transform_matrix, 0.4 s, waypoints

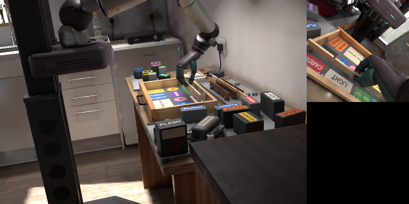R 474 65 837, -1 -3 -100, -100 2 1, 3, tips 15 38 124, 21 56 125, 4 56 125, -12 55 121, -27 53 110. Base. Camera 68 -1181 1195, 19 93 -31, 97 -23 -10
matrix: -0.016 -1.000 -0.011 0.474 -1.000 0.017 -0.026 0.065 0.026 0.010 -1.000 0.837; gripper: 0.003; thumb: 0.015 0.038 0.124; index: 0.021 0.056 0.125; middle: 0.004 0.056 0.125; ring: -0.012 0.055 0.121; little: -0.027 0.053 0.110
base: 0.000 0.000 0.000

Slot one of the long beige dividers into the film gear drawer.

matrix: -0.017 -1.000 -0.014 0.474 -0.999 0.017 -0.027 0.065 0.027 0.014 -1.000 0.833; gripper: 0.000; thumb: 0.019 0.062 0.113; index: 0.020 0.043 0.119; middle: 0.004 0.049 0.122; ring: -0.012 0.053 0.120; little: -0.028 0.054 0.110
base: 0.000 0.001 0.000
